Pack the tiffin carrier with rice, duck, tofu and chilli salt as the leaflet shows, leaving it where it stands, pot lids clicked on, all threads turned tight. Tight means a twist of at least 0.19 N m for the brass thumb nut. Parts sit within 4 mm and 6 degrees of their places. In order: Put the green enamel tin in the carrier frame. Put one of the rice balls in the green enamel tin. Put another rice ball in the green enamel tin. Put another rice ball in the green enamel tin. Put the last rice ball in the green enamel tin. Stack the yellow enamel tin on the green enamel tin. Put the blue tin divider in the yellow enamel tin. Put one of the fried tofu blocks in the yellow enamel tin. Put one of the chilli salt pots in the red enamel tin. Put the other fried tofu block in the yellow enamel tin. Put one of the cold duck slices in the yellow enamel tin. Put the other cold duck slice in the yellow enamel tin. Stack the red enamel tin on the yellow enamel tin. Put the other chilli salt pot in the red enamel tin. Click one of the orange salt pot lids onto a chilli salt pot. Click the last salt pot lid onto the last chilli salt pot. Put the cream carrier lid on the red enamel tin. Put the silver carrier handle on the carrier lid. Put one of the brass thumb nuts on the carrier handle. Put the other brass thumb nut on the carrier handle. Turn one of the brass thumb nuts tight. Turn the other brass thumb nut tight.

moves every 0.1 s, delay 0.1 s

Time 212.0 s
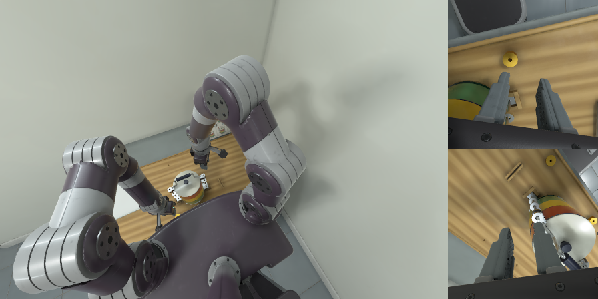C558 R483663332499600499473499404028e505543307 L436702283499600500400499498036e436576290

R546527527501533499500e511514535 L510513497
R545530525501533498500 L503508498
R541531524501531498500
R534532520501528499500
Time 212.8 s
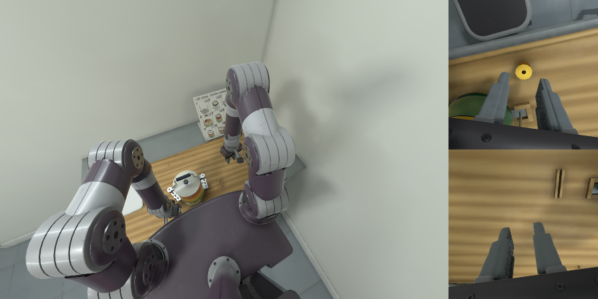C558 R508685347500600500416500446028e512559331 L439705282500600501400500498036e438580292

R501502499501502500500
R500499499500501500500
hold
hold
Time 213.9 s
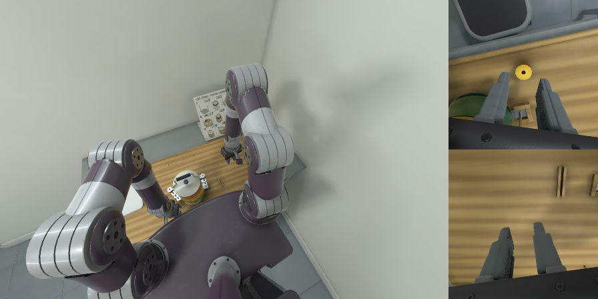C558 R508686347500600500415500448028e512560332 L439705282500600500400500498036e438580292

hold
L500509499
L500520499
R500500499 L500524499
L500522499
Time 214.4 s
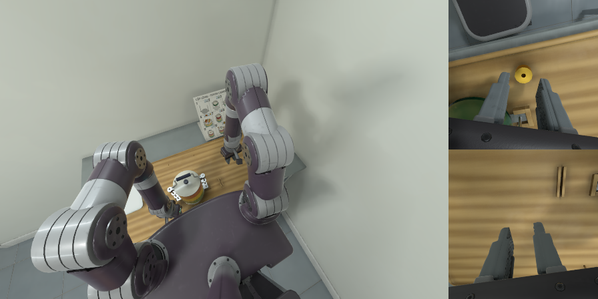C558 R508686347500600500415500448028e512560332 L439711282500600500400500498036e437587295

L500515499
L500507499
L500501499
hold
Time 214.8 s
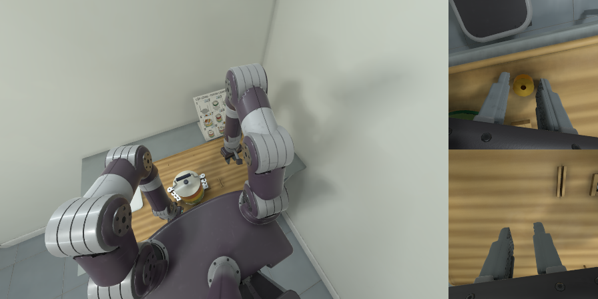C558 R508686347500600500415500448028e512560332 L439717283500600500400500498036e437592296

hold
R500499499 L500500499500500500483
hold
hold
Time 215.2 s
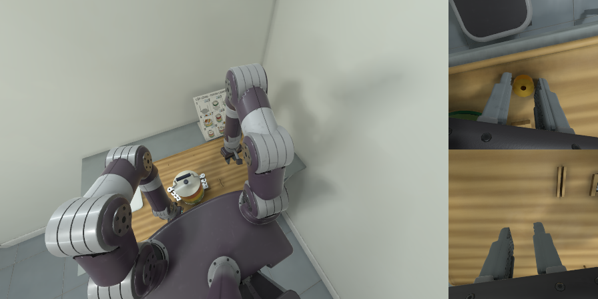C558 R508686347500600500415500448028e512560332 L439717282500600500400500498025e437592296

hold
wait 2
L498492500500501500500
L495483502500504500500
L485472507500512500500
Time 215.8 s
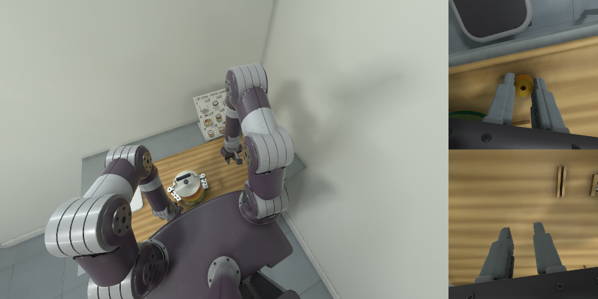C558 R508686347500600500415500448028e512560332 L438715283500600501400500500025e436588295

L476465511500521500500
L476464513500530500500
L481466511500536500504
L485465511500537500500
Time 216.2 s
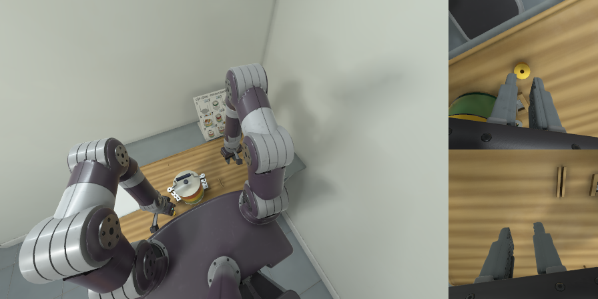C558 R508686347500600500415500448028e512560332 L430701287501600501406500534019e428572288

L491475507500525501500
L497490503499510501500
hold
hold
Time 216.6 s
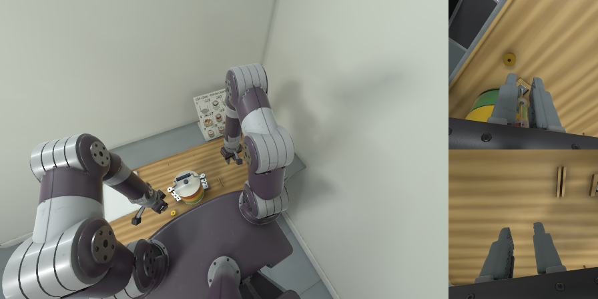C558 R508686347500600500415500448028e512560332 L427693290500600500420500560019e428566284

L500493499500500500523
L501486498501499500500
L503487497501498500500
Re500500501 L505494496500498500500e507496491
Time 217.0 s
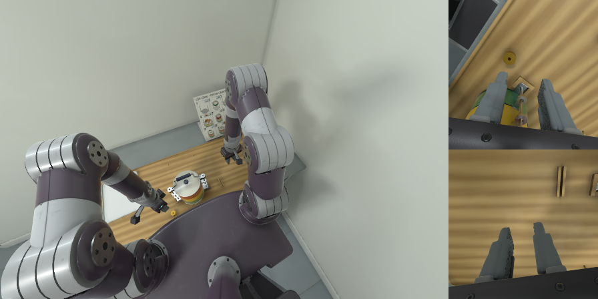C558 R508686347500600500415500448028e512560332 L427689290500600501419500559042e429562283

L509510494499496500500
Re500500501 L512526493500494500500e507525508
L511533493500493500500
L507534494500494501500
